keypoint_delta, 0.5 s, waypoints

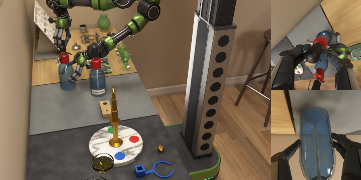R -373 874 1418, -64 59 -49, 61 0 -79, 76, tips 0 -46 145, 12 47 146, -12 46 146. L -374 689 1417, -12 95 -28, 38 30 87, 26, tips 0 21 144, 12 -21 146, -12 -21 146. Base. Camera 951, 0 57 82, 100 0 0

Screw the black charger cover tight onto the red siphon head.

R501500501508497486492496509t500530496i500475497m500475498 L523499460471496532446505619t500478491i500518494m500519493 B499501500
